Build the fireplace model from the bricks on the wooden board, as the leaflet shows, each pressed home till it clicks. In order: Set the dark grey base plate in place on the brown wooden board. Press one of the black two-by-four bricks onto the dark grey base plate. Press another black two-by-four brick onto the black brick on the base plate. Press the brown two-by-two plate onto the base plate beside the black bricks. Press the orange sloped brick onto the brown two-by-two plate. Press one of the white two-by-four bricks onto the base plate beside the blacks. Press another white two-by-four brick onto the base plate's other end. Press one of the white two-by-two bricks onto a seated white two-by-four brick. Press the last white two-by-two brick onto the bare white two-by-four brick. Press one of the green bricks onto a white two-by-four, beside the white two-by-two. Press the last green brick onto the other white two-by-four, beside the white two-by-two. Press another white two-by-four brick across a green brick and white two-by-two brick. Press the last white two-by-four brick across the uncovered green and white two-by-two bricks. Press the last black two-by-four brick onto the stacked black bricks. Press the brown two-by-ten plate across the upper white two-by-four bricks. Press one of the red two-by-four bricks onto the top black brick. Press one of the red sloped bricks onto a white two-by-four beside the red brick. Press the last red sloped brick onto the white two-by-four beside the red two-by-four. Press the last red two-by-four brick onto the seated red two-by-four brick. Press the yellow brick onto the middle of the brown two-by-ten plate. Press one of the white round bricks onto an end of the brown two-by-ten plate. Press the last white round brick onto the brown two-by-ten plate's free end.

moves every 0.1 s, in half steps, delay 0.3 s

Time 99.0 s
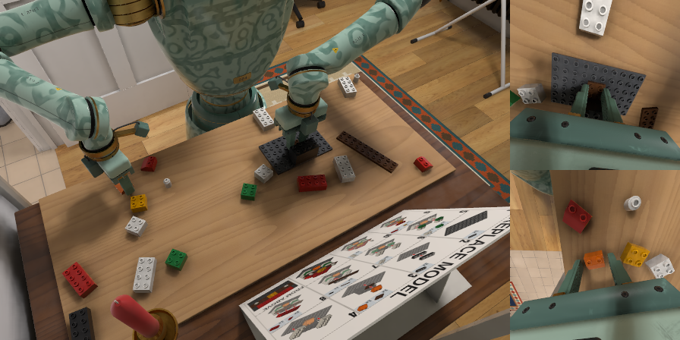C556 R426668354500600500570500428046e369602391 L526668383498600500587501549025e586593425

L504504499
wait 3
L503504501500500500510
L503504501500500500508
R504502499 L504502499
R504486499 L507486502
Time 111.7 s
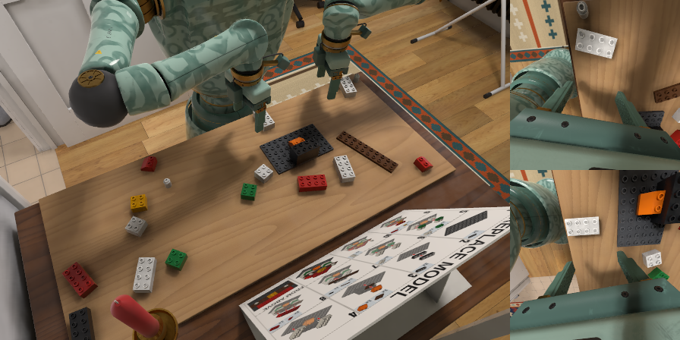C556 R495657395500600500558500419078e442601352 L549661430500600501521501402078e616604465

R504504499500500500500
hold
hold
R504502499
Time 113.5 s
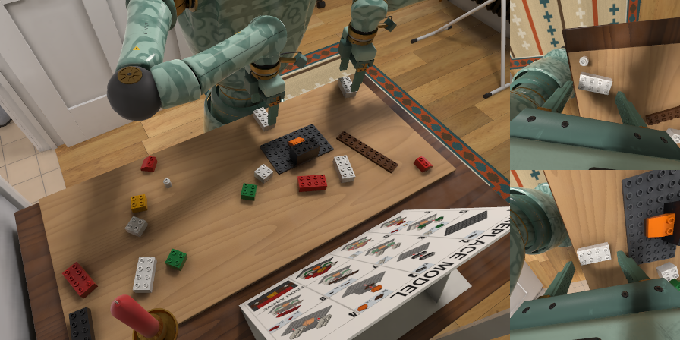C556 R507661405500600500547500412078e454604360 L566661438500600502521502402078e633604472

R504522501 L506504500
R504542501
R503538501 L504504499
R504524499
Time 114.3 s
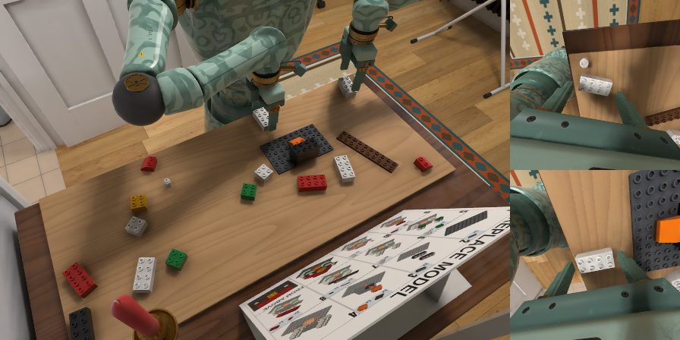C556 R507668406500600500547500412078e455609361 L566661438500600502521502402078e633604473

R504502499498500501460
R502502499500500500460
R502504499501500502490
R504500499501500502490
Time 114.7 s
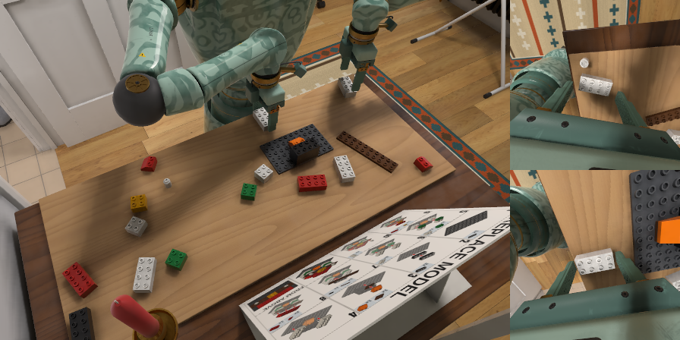C556 R507668406500600500547499412063e455609361 L566661438500600502521501402078e633604473

R505478496500500500490
R507454489
R514448468
R522454442
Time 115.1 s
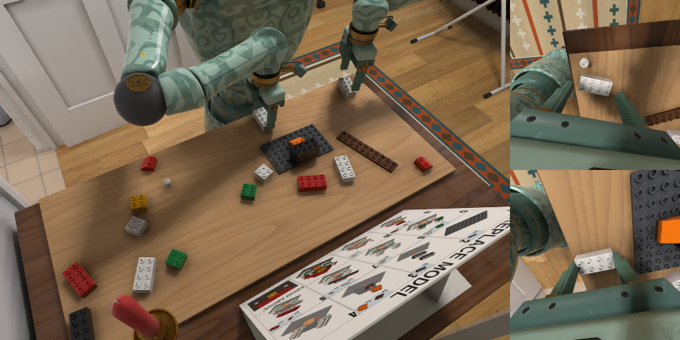C556 R507668406500600500547500412062e455608361 L566661438500600502521502402078e633604473

R528464427
R531470424
R532476421500498500500
R532482419
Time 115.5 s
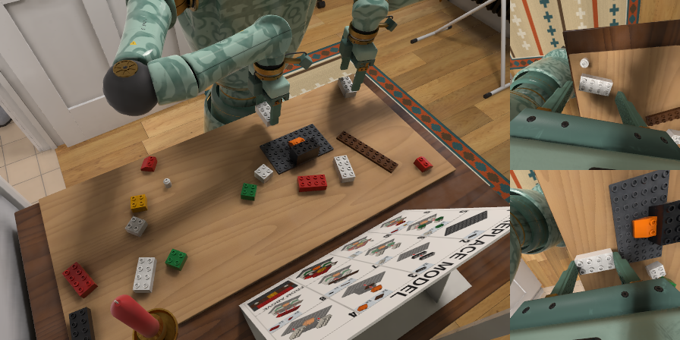C556 R509657399500600500547500412062e453601360 L566661438500600501521501402078e633604473

R530496426
R525510438
R515522463
R506526487
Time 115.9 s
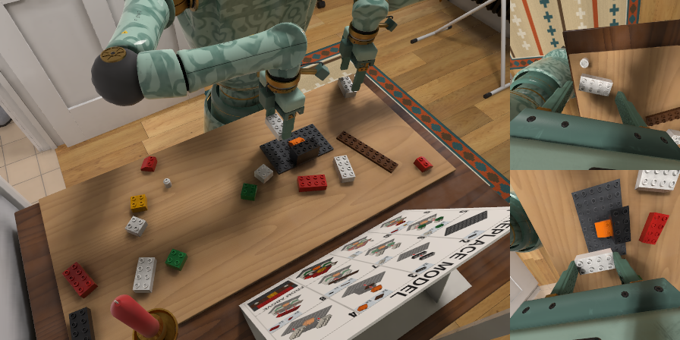C556 R515651382500600500548500412062e451595360 L566661438500600502521501402078e633604473

R504518499
hold
R504504499
hold
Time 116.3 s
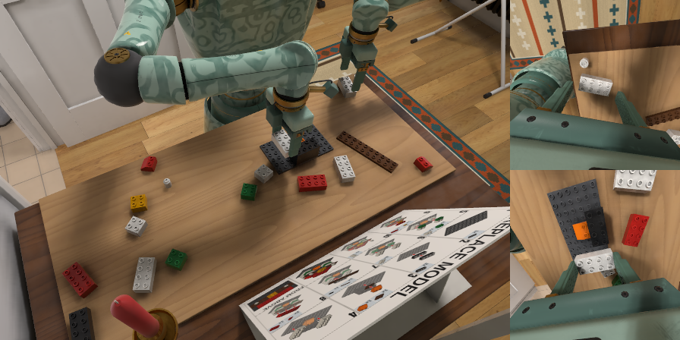C556 R518654374500600500548500412062e452596360 L566661438500600502521502402078e633604473

R504510499 L504506499
R504538499 L504514499498500501500
R506564498500498500500 L503522497
R508550497 L503526497499500503500
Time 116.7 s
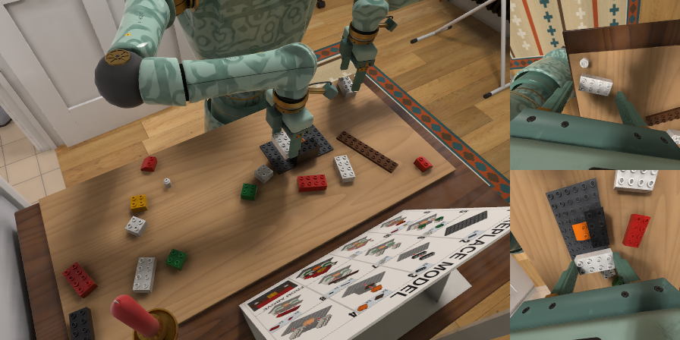C556 R518655374500600500548500412062e452597360 L566661438500600501521501402078e633604473

R508524499 L504528499
R507512502 L504524499
R504514501 L504520499
R503524497 L503514497
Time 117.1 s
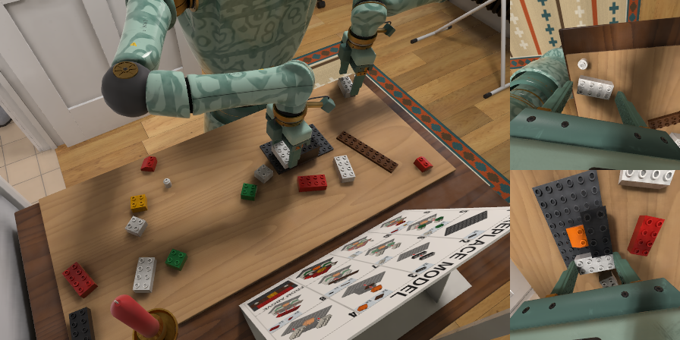C556 R519664374500600500548500413062e453602360 L566665438499600501521501402078e633607473

R501532497
R501534497
hold
R501518497
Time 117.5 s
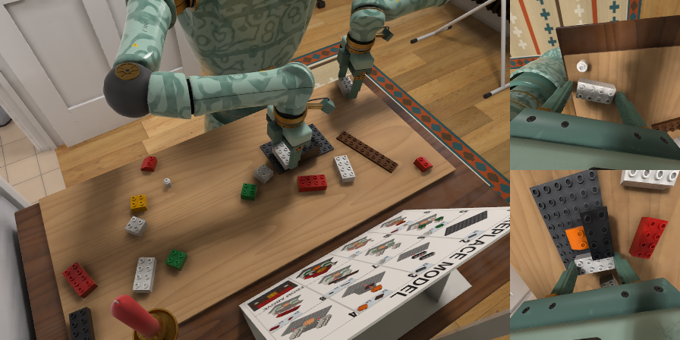C556 R519666374501600499548499413062e453603360 L566668438499600500521500402078e633610474

R501508497 L505504496
R502506499
hold
hold
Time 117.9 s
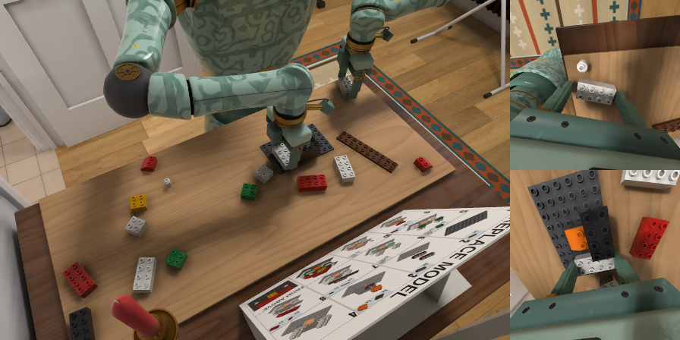C556 R519667374501600499548499413062e453604360 L566669438499600500521501402078e633610474

hold
R502506499501500502510 L504504499500500500460
R502506499501500502509 L504504499500500500460
L504504499501500502460
R504502499 L504504499501500502490
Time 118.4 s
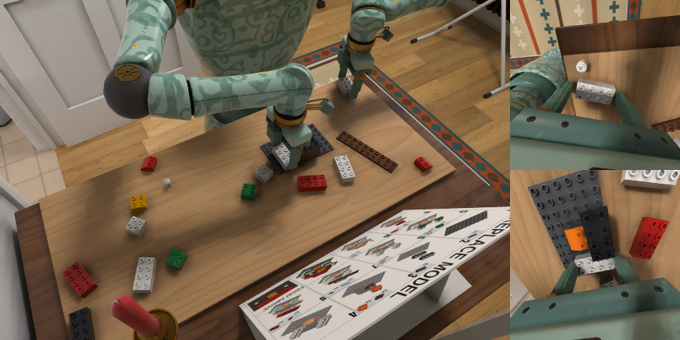C556 R519667374501600499548499413065e453604360 L566668438499600500521500402078e633610474

R504496499 L503500497500498500490
R503472497 L499476492500500500490
R498448494500502500500 L494450481501500502500
R475444481500512500500 L479448452501494502500
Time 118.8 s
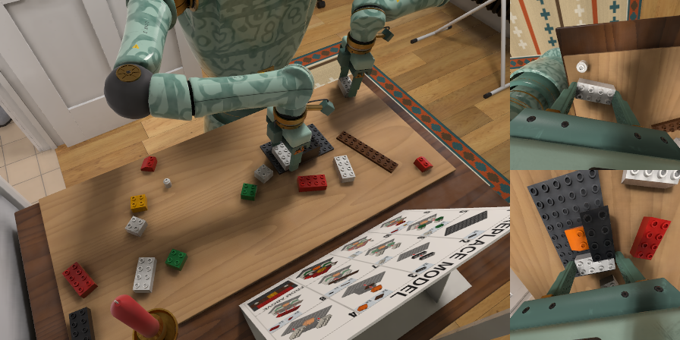C556 R519667374500600499548499413071e453604360 L566668438499600500521501402062e633610474

R446456466503520501475 L465458423500488500500
R425474454503524501500 L456466407500486500500
R417486450500526500500 L454472404500484500500
R417492450498526501500 L455478405498484501500
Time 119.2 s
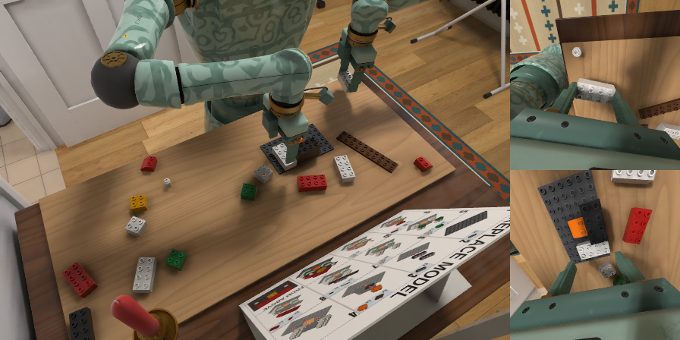C556 R515656372500600499543499410069e450598360 L563658431499600500524501403062e631603468

R417498448501524502500 L454484404498486501500e420480407
R417502448501524502500 L454490402498486501500e416484415
R414504447501524502500 L454496404498486501500
R415504449501526502500 L459506412496484501500
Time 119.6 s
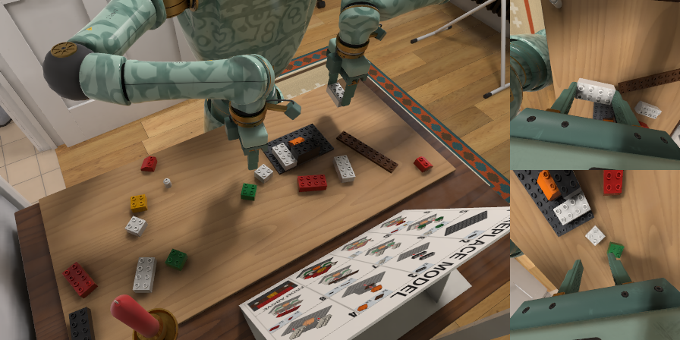C556 R496652361501600499525499403046e430596364 L552652410500600501536501407062e620595448

R415506449499526503500 L467520427496486501500
R417510448498524501500 L483528457498492501500
R417512448500524500500 L499530484
R417514450501526502500 L505520496
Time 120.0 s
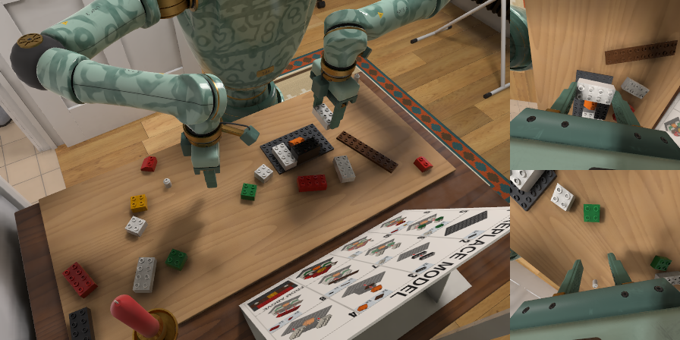C556 R476653349501600500506500400046e414596371 L542651390499600501546501411062e605595434

R417516450499526503500
R417520448499524503500
R420524451498524501500
R436528463500524500500
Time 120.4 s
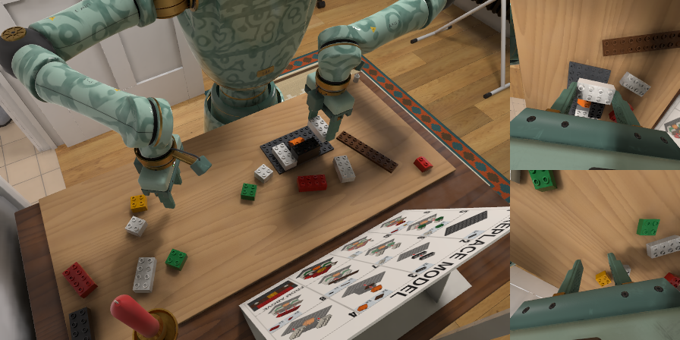C556 R457655338501600500486500401046e403598379 L540655386499600500548501412062e601598431

R457526473501524502500
R480516484499514503500
R496506493498504501500
hold
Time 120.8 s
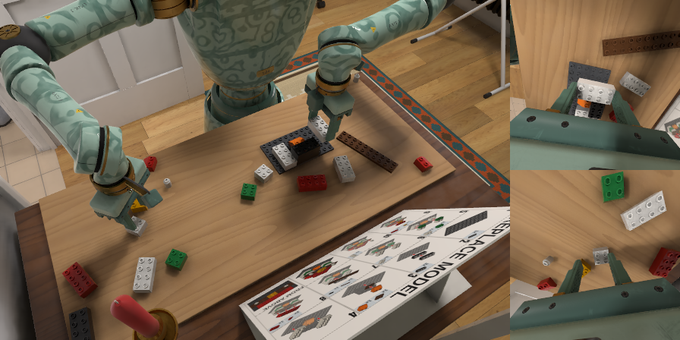C556 R442659330501600500470500405046e398600383 L540655386499600500548501412062e601598431

R504502501
L502504499
hold
R504506499 L502522499
